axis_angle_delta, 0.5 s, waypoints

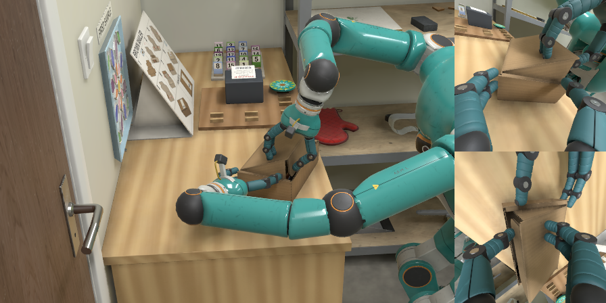R 497 109 100, 34 -11 -93, 88 -31 36, 47, tips 0 -34 145, 12 31 146, -12 31 146. L 565 136 67, -50 -84 -20, -86 45 24, 103, tips 0 61 145, 12 -59 147, -12 -60 146. Base. Camera 499 1341 801, 9 -87 -48, -100 -8 -4

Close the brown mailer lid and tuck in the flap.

right position: -1.4 0.5 -1.7; rotation: 0.32 0.95 0.00 26.9; gripper: 5.5; thumb: 0.0 -0.4 0.0; index: 0.0 0.5 0.0; middle: 0.0 0.4 0.0
left position: -0.1 0.0 -0.1; rotation: -0.22 -0.28 0.94 0.5; gripper: 10.1; thumb: 0.0 0.0 0.0; index: 0.0 0.0 0.0; middle: 0.0 0.6 0.0
base: 0.0 0.0 0.0
